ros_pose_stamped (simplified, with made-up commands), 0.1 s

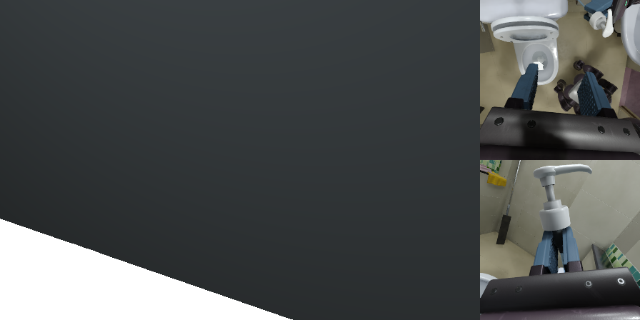R 591 -269 143, 33 90 28, 64 -43 64, 11. L 591 -116 314, 16 -34 -93, -86 -51 4, 56. Camera 1535 -676 911, -80 24 -55, 32 95 -5
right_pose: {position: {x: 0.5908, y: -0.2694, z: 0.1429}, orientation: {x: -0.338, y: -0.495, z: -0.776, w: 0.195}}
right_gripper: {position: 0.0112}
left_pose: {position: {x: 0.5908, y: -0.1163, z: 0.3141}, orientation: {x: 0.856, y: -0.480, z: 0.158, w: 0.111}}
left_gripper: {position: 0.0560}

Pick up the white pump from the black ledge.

right_pose: {position: {x: 0.5993, y: -0.2483, z: 0.1431}, orientation: {x: -0.413, y: -0.399, z: -0.796, w: 0.189}}
right_gripper: {position: 0.0000}
left_pose: {position: {x: 0.6057, y: -0.1561, z: 0.3008}, orientation: {x: 0.866, y: -0.491, z: 0.077, w: 0.054}}
